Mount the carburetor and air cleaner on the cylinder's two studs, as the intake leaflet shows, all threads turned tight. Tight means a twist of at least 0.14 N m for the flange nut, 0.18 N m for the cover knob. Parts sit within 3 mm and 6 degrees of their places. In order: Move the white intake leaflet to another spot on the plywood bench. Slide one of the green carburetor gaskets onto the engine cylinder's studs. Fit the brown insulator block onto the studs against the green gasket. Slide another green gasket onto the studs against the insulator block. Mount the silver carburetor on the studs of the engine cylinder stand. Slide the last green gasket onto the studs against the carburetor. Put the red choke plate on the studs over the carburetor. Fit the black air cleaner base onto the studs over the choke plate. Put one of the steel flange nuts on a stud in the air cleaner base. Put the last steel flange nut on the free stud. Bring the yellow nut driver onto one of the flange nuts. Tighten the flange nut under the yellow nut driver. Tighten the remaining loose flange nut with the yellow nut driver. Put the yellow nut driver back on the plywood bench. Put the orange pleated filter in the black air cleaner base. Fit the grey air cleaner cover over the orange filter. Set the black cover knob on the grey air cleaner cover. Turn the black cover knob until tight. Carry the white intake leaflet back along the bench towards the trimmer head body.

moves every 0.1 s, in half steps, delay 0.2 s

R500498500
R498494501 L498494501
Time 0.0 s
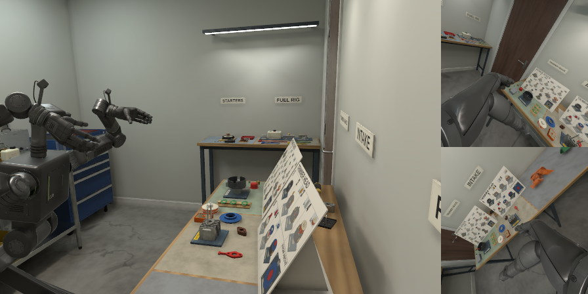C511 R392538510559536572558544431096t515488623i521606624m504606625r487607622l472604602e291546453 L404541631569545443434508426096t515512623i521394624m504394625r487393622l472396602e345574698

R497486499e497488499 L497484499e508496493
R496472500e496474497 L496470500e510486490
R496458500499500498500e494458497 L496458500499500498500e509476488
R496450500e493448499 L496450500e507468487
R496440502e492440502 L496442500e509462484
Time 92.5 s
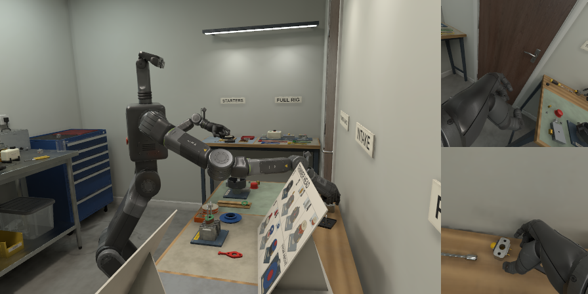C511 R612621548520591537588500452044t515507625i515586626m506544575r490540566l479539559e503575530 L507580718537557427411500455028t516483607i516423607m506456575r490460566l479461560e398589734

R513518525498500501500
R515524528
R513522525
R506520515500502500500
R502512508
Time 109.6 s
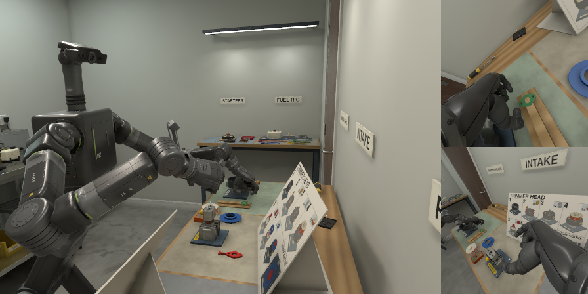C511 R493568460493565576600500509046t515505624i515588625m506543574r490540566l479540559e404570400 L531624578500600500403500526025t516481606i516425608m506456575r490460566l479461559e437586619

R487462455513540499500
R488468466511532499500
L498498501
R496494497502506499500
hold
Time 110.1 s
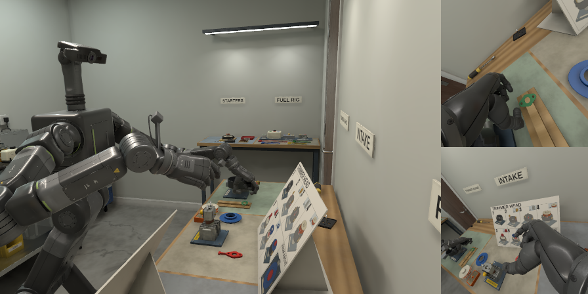C511 R491560451515557581598500482046t515505624i515588625m506543574r490540566l479540559e390561393 L530624578500600500403500526025t516481606i516425608m506456575r490460566l479461559e437586619

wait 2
R496496502
R496496505 L496496502
R497494506 L497496504
R497496506
hold
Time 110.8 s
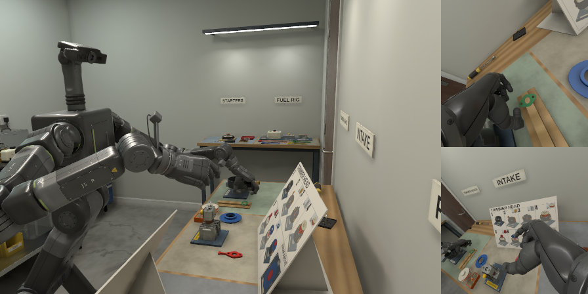C511 R491560451515557581598500481046t515505624i515588625m506543574r490540566l479540559e390561393 L531624578500600500403500526025t516481606i516425608m506456575r490460566l479461559e437586619

hold
hold
L494514494
L492530486500502500500
L490540482
L492536486
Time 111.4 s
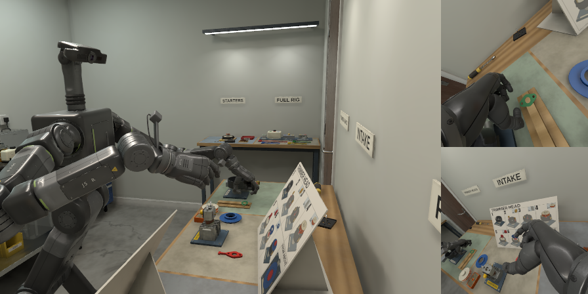C511 R491560451515557580598500482046t515505624i515588625m506543574r490540566l479540559e390561393 L530626578500600500403500526025t516481606i516425608m506456575r490460566l479461559e437587618

L493528492
L496520497
L498510501
hold
hold
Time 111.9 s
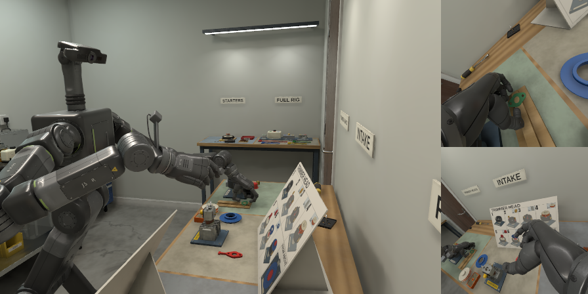C511 R491560451515557580598500482046t515505624i515588625m506543574r490540566l479540559e390561393 L529633575500600500404500526025t516481606i516425608m506456575r490460566l479461559e436589616

hold
L498500501t501498500i500503500
Lt501492500i501508500
Lt501489500i500502500
Lt501490500i500499499
hold
Lt500499501i500501500
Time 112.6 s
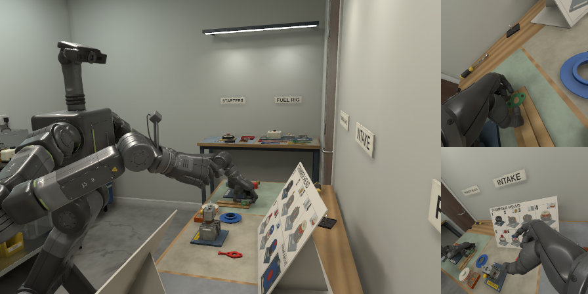C511 R491560451515557581598500482046t515505624i515588625m506543574r490540566l479540559e390561393 L529633575500600500404500526016t517473606i517429608m506456575r490460566l479461559e436589616

Lt500506500i501505500m500500498r500500499l500500499
Lt500506500i501506500m500500497r500500497l501500497
Lt500503500i501505499
Li500504499m500500497r500500497
Lt500499500m500500497r500500497l500500498
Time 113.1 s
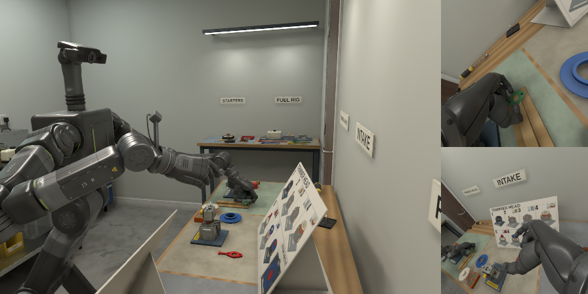C511 R491560451515557581598500482046t515505624i515588625m506543574r490540566l479540559e390561393 L529634575500600500404500526015t517474606i517431607m506456572r490460564l479461558e436589616

Lt500498500i500504499m500500497
Lm500500497r500499498l500499498
Lm500500497r500499498
Ll500499499
Ll500499499
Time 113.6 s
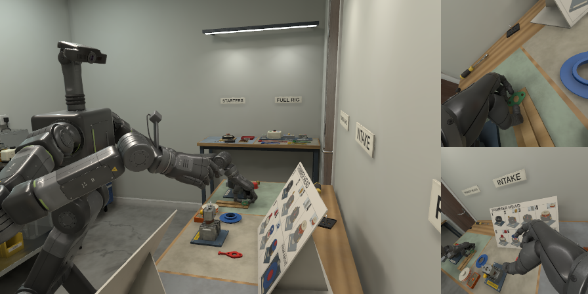C511 R491560451515557581598500482046t515505624i515588625m506543574r490540566l479540559e390561393 L529633575500600500404500526014t517474606i517433607m506456568r490459560l479460555e436589616

L497496504
L497486504
L495472496
L490454485
L479444466m500500501l500501501
R496496502 L464440442r500500501
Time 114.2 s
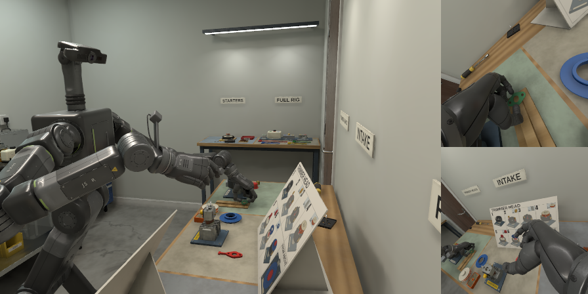C511 R491560451515557580598500482046t515505624i515588625m506543574r490540566l479540559e390561393 L529631574500600500404500526014t517474607i517433607m506456566r490459559l478459554e436588617

L453442419
L445444407
L443446404
L443448404
L444448405
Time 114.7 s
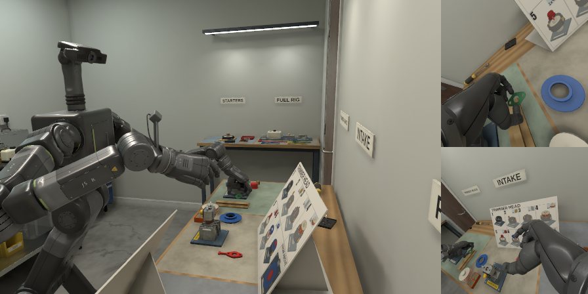C511 R491560451515557581598500482046t515505624i515588625m506543574r490540566l479540559e390561393 L520618558500600500404500526014t517474607i517433607m506456567r490459560l478460554e438589613

L444448405500498500500
L444448405t500498499e528494443
L443448404r499499499e530490438
L446450406m500500499l501499499e535476444
L448454410e541456455
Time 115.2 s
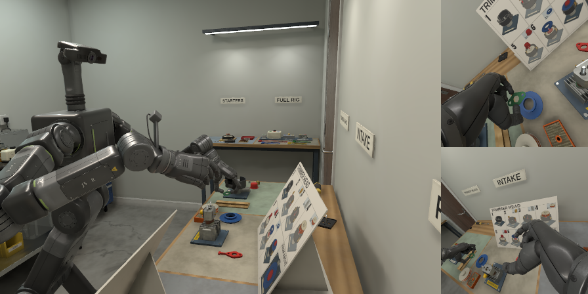C511 R491560451515557580598500482046t515505624i515588625m506543574r490540566l479540559e390561393 L505605533501600500403500525014t517474607i517433607m506456567r490459560l478460554e443589601

L457464421e539450463
L464476435e527466462
L476488456
L487496477i500502500
Lm500500501l500501501
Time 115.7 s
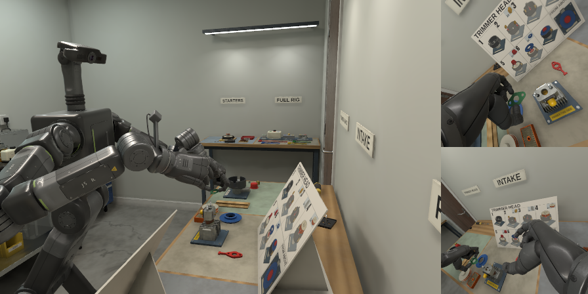C511 R491560451515557580598500482046t515505624i515588625m506543574r490540566l479540559e390561393 L496598516500600500403500525014t517474607i517433607m506456566r490458559l479459554e450581591

L499498503r500501501
Li500504499
hold
hold
L492502482
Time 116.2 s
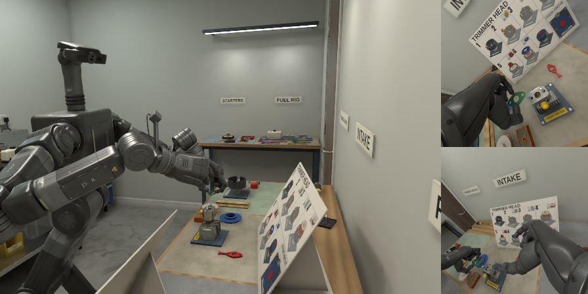C511 R491560451515557580598500482046t515505624i515588625m506543574r490540566l479540559e390561393 L496597514500600500403500525014t517474606i517433608m506456567r490459560l478460555e450581590

L488508461
L484512450499500498500
L486514458
L489516472
L493516488
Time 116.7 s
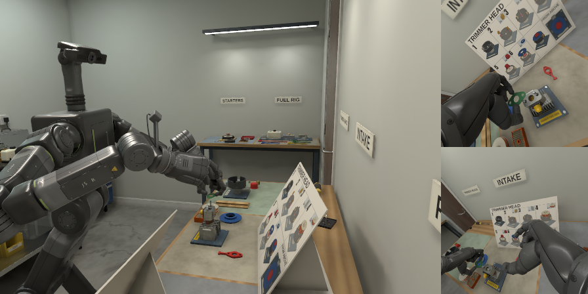C511 R491560451515557581598500482046t515505624i515588625m506543574r490540566l479540559e390561393 L493600506501600500403501525014t517474606i517433608m506456567r490459560l478460555e450582584

hold
L498502501
hold
L498498501
hold
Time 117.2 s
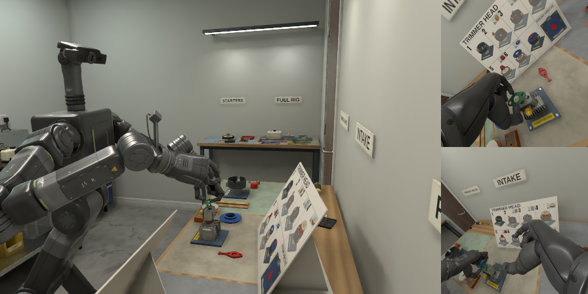C511 R491560451515557580598500482046t515505624i515588625m506543574r490540566l479540559e390561393 L493602504501600500403501525014t517474606i517433608m506456567r490459560l478460555e449583582

L498498501499502498500
L498500501
L496502502499502498500
L496504502
L496504502
L498506501
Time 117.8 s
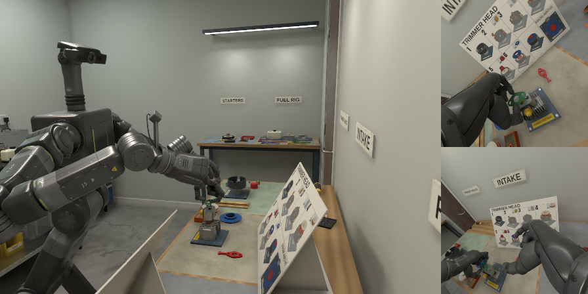C511 R491560451515557580598500482046t515505624i515588625m506543574r490540566l479540559e390561393 L493603504502600499404502526014t517474606i517433608m506456567r490459560l478460555e449584583

hold
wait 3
Rt500498500i500502500
Rt500493500i500508500
Rt500487500i500514499
Rt500485499i500514498
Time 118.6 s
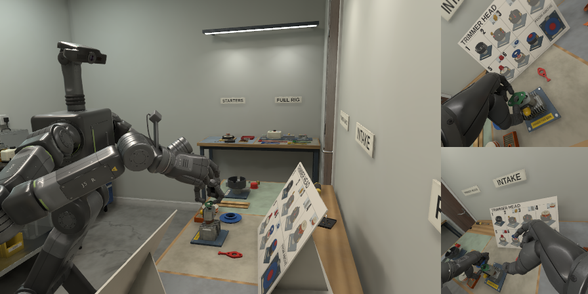C511 R491560451515557580598500482047t515505624i515590626m506543574r490540566l479540559e390561393 L493604504502600499404502526014t517474606i517433608m506456567r490459560l478460555e449584583

Rt500489498
hold
hold
hold
hold
